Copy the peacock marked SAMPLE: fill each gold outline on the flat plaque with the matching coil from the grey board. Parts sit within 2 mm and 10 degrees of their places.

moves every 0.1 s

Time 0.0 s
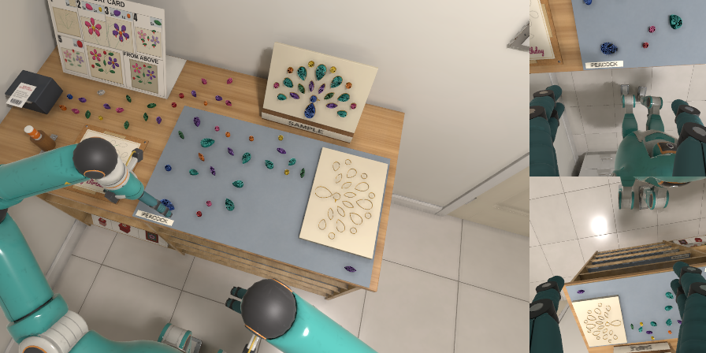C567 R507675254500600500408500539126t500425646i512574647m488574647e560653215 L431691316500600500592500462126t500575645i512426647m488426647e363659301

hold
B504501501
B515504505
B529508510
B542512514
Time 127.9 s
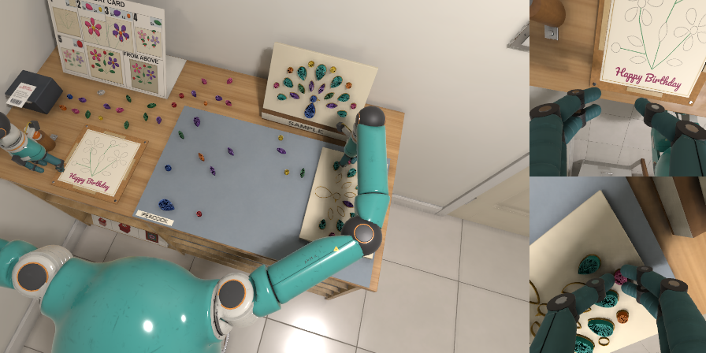C567 R575741369500600500572500569007t500487646i512512647m488512647e563692296 L349724353500600500599500486040t500529645i512472647m488472647e301685300

Rt500497500i500504500m500504500
Ri500503500m500503500
hold
Rt500499500
hold
hold
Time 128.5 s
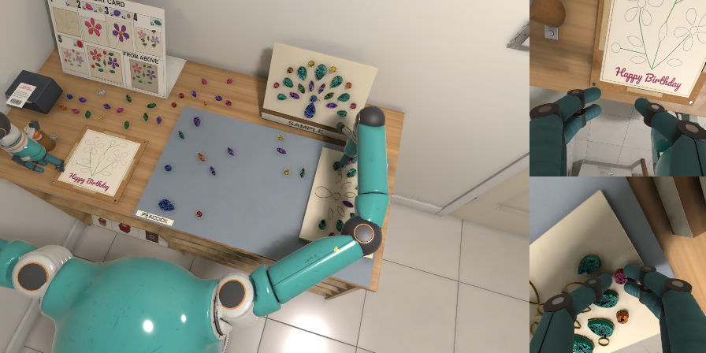C567 R575741369500600500572500569013t500485646i512515647m488515647e563692296 L349724353500600500599500486040t500529645i512472647m488472647e301685300

R500498500t500493500i500506500m500506500
R500495500
R500491500
R498488501
R489488503500499501500
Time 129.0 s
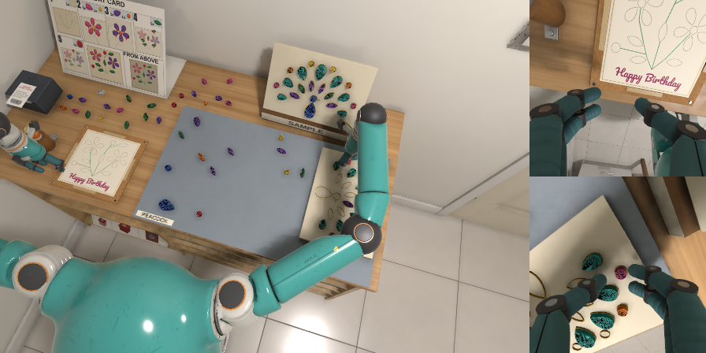C567 R574737370500600500572500569026t500478646i512521647m488521647e563691297 L349724353500600500599500486040t500529645i512472647m488472647e301685300

R477490505500498500500
R462494509500495500500
R449498512500492500500e494497510
R441500514500490500500e491497515
R438500515500489500500e488498519
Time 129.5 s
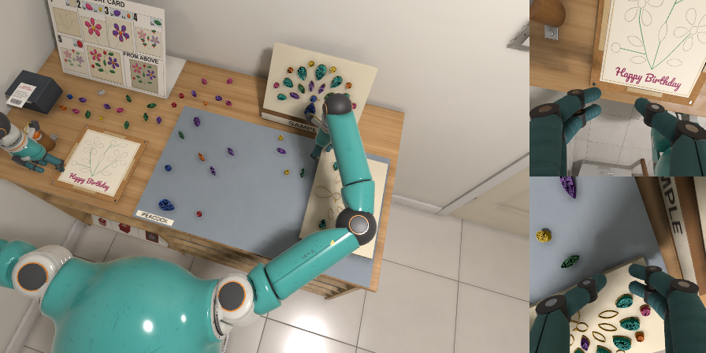C567 R549735375500600500562500578026t500478646i512521647m488521647e560690301 L349724353500600500599500486040t500529645i512472647m488472647e301684300

R439500514500488500500
R445500513500489501500
R453502511500490501500
R463505509500492500500
R476508506500494500500
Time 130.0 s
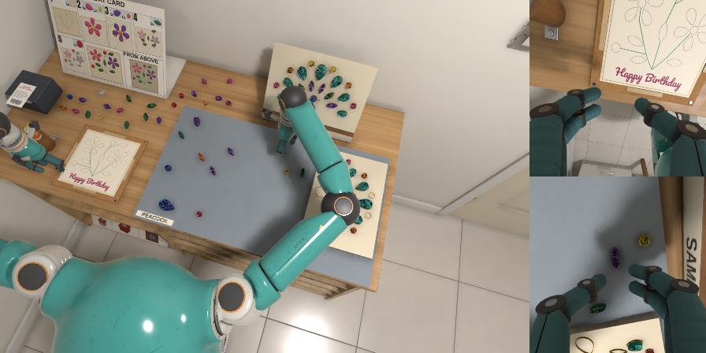C567 R523736381500600500547500588026t500478646i512521647m488521647e552691313 L349724353500600500599500486040t500529645i512472647m488472647e301685300

R487510503
R496507501
hold
R500500500
hold
R500501500t500501499
R500507500t500505498i500497499m500497499
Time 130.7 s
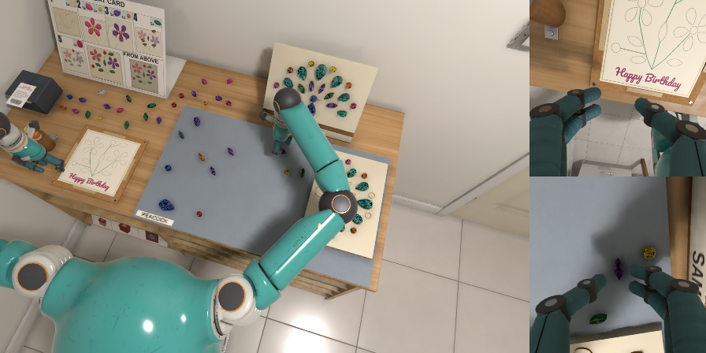C567 R521739382500600500546500589025t500478645i512521647m488521647e551692314 L349724353500600500599500486040t500529645i512472647m488472647e301685300

R500513500t500503500i500497500m500498500
R500513500t500503499
R500511500t500504499i500497499m500497499
R500508500t500499500i500499500m500499500
R499505500
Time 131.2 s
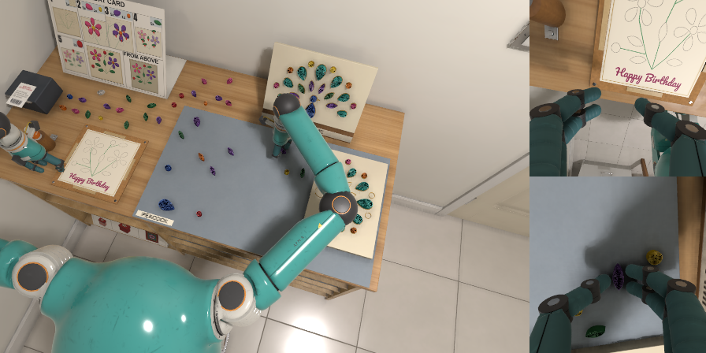C567 R521745382500600500546500589018t500482644i512517646m488518646e552695314 L349724353500600500599500486040t500529645i512472647m488472647e301685300

Ri500501501
R500501500t500499501
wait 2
Rt500504500i500495500m500497500
Rt500505500m500496500
Rt500505500i500494500m500496500
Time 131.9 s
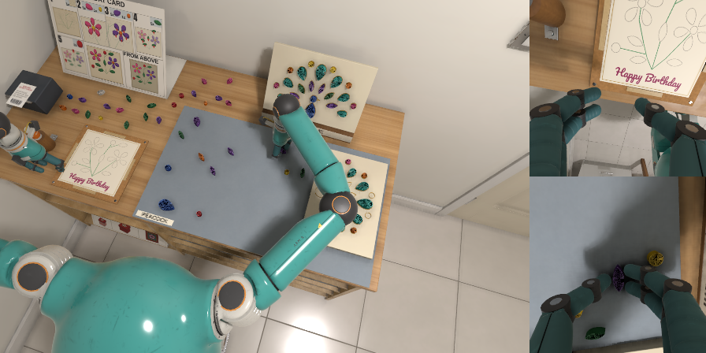C567 R521745382500600500546500589014t500484646i512515647m488516646e552695314 L349724353500600500599500486040t500529645i512472647m488472647e301685300

Rt500505500i500494500m500496500
Rt500505500i500494500m500496500
Rt500503500i500494500m500496500
Rt500502499i500498499m500499500
Rt500505497i500496497m500497498
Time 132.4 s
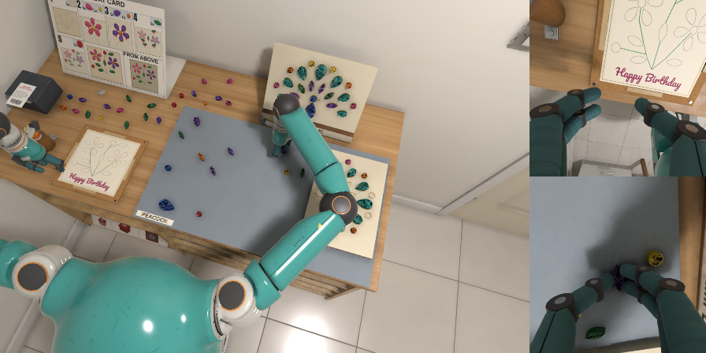C567 R521745382500600500546500589009t500486646i512511648m488513647e552695314 L349724353500600500599500486040t500529645i512472647m488472647e301685300

Rt500507497i500496497
R500498500i500495498m500496498
R500495500
R500490500
R501487499i500494498
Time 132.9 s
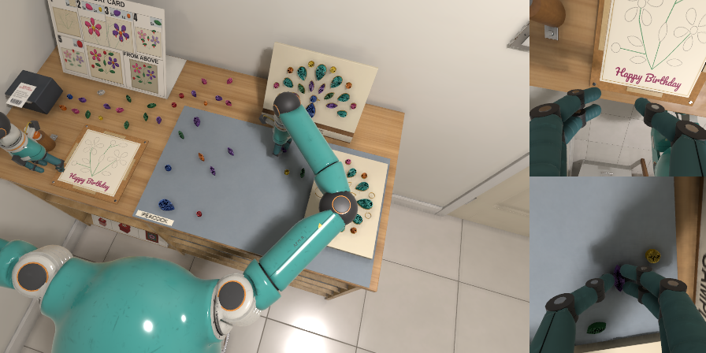C567 R521742382500600500546500589008t500487645i512511647m488513646e552694314 L349724353500600500599500486040t500529645i512472647m488472647e301685300

R505482495500499500500
R513479490500497500500e507488488
R527484480500494500500
R540492469500491500500
R549498463500489500500
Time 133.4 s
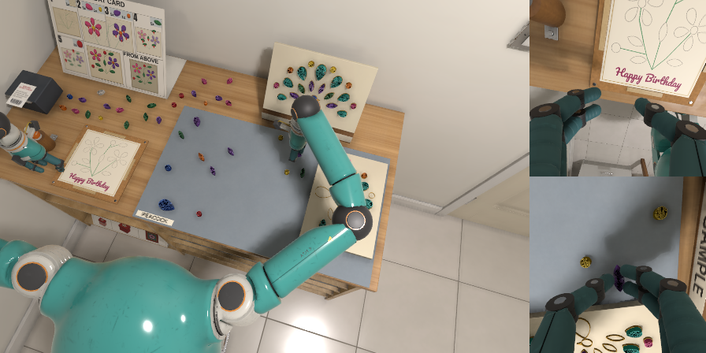C567 R535735371500600500536500593008t500487645i512511647m488513646e558690304 L349724353500600500599500486040t500529645i512472647m488472647e301684299

R551499461500488500500
R551500460500488500500
R551500461500488500500
R549500463500487500500
R545501465499488500500
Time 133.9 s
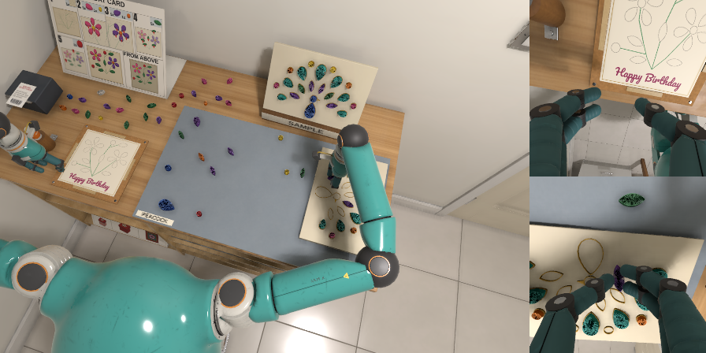C567 R563735350500600501513500599008t500487645i512511647m488513646e569688278 L349724353500600500599500486040t500529645i512472647m488472647e301684299

R539502470499489500500
R530505477500491500500
R519509485500495500500
R509511493500498500500
R503507498
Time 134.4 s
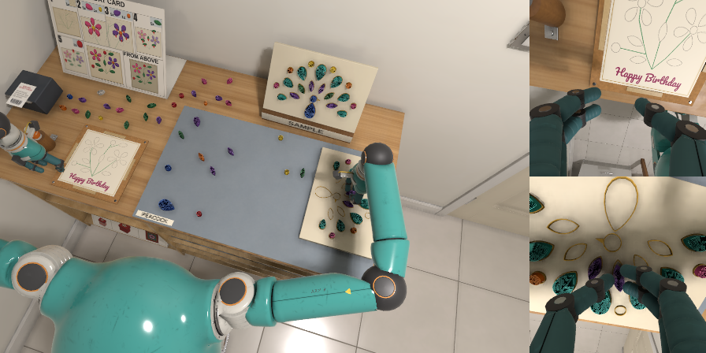C567 R575739341499600500502500600008t500487645i512511647m488513646e570685267 L349724353500600500599500486040t500529645i512472647m488472647e301684299

hold
hold
R499503500500505499500
R498505500500509500500
R499505500500507500500
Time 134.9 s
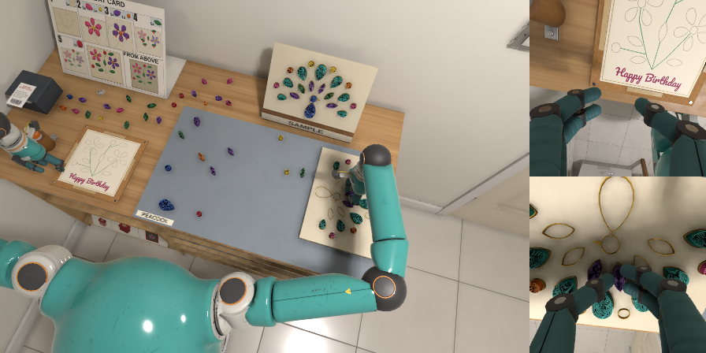C567 R574740341500600500510500599008t500487645i512511647m488513646e570685266 L349724353500600500599500486040t500529645i512472647m488472647e301684299

R500503500
R500502500
R500502500
R500502500
hold
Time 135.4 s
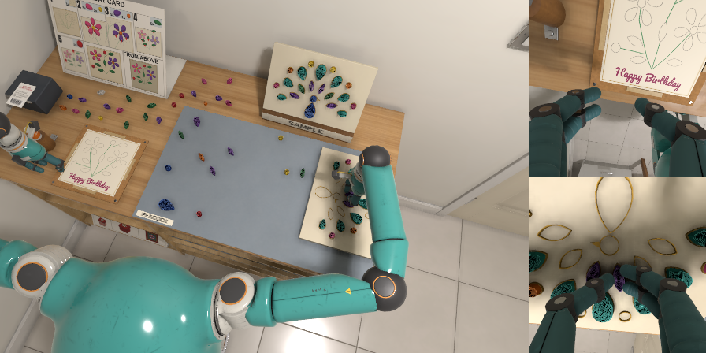C567 R574741341500600500511500599008t500487645i512511647m488513646e570685266 L349724353500600500599500486040t500529645i512472647m488472647e301684299

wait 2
Rt500503499i500497499m500498499
Rt500499500i500499500m500499500
Rt500498500i500502500m500502500
Rt500497500i500503500m500503500
hold
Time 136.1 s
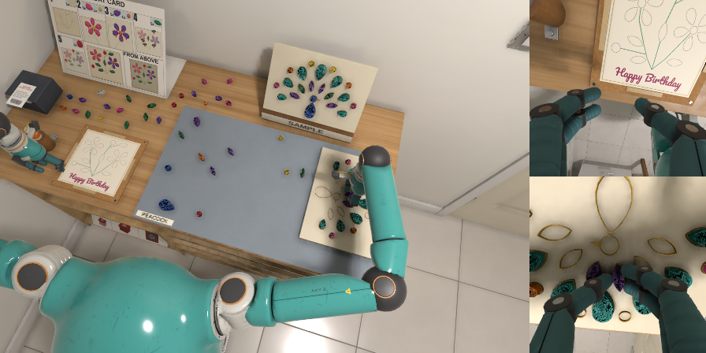C567 R574741341500600500511500599011t500485646i512512647m488514646e570685266 L349724353500600500599500486040t500529645i512472647m488472647e301684299

Ri500503500
R500498500m500499500
R500496500
R500493500m500499500
R500490500
